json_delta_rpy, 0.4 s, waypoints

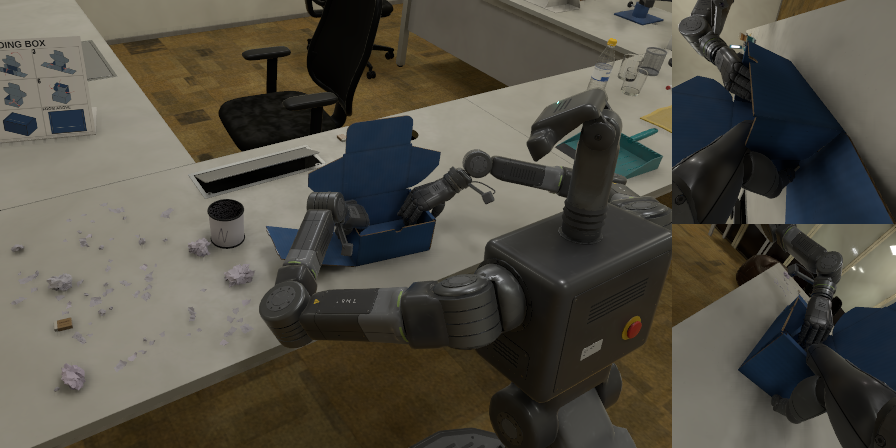R 528 -87 28, 15 17 -97, 11 98 19, 18, tips 15 30 124, 20 63 126, 4 62 126, -12 63 121, -27 83 111. L 592 93 20, 49 -5 -87, 7 100 -2, 0, tips 15 -34 123, 21 -47 124, 4 -48 124, -13 -48 121, -26 -49 108. Base. Camera -370 760 963, 66 -43 -61, -51 -86 6

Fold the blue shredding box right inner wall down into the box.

{"right": {"position": {"x": -0.2, "y": -2.0, "z": -8.3}, "rotation": {"roll": -0.9, "pitch": -0.2, "yaw": 0.2}, "grip": 0.00, "thumb": {"thumb_x": 0.1, "thumb_y": 7.4, "thumb_z": 0.4}, "index": {"index_x": 0.7, "index_y": -9.4, "index_z": 0.0}, "middle": {"middle_x": 0.0, "middle_y": -8.7, "middle_z": 0.1}, "ring": {"ring_x": 0.0, "ring_y": -7.6, "ring_z": 0.2}, "little": {"little_x": -1.0, "little_y": 7.0, "little_z": -2.0}}, "left": {"position": {"x": -5.8, "y": 4.9, "z": 23.2}, "rotation": {"roll": -0.1, "pitch": -0.5, "yaw": -2.1}, "grip": 0.05, "thumb": {"thumb_x": 0.2, "thumb_y": 3.7, "thumb_z": 0.2}, "index": {"index_x": -0.4, "index_y": -2.8, "index_z": 0.1}, "middle": {"middle_x": -0.3, "middle_y": -3.9, "middle_z": 0.2}, "ring": {"ring_x": -0.1, "ring_y": -3.9, "ring_z": 0.0}, "little": {"little_x": 0.1, "little_y": -4.3, "little_z": -0.1}}}
